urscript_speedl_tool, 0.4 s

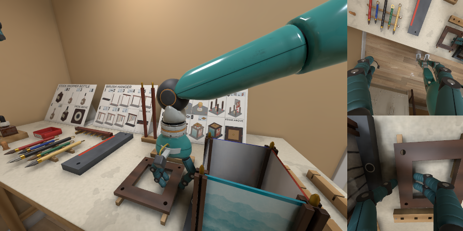R -1 266 253, 0 100 -1, -95 0 31, 33, tips 0 -24 144, 12 25 146, -12 25 146. L -394 -85 246, 0 100 -1, 100 0 -7, 126, tips 0 75 145, 12 -74 147, -12 -74 147. Base. Camera 291, 0 29 96, 100 0 0

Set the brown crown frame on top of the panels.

speedl(in_tool([0.000, 0.000, 0.000, 0.00, 0.00, 0.00]), a=5) # right
rq_move(212) # right
set_thumb([0.000, 0.020, -0.005]) # right
set_index([0.000, -0.016, -0.003]) # right
set_middle([0.000, -0.015, -0.002]) # right
speedl(in_tool([0.000, 0.000, 0.000, 0.00, 0.00, 0.00]), a=5) # left
rq_move(0) # left
set_thumb([0.000, 0.000, 0.000]) # left
set_index([0.000, 0.000, 0.000]) # left
set_middle([0.000, 0.000, 0.000]) # left
set_base([0.000, 0.000, 0.000])
